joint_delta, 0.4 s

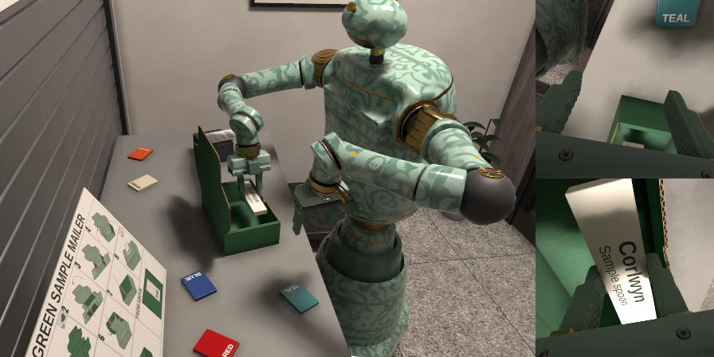R joints 85 25 -83 110 109 -100 26, 432 -24 94, 0 20 -98, -100 3 1, 38. L joints 118 66 -108 133 125 -90 1, 379 233 164, -1 -17 -99, 100 0 -1, 75. Torso joints 261. Base. Camera 820 909 790, -36 -77 -53, -92 40 5

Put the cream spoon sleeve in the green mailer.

R411487493460395538450490 L499501500500500501499500 B500500500
